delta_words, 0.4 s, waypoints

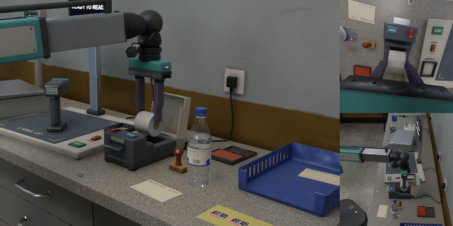R -54 322 1232, 0 100 0, -75 0 66, 58. Camera 1286, 1 25 97, 100 -2 0

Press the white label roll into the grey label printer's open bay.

R left 1 down 8 near 1 tipaway 0 close 10
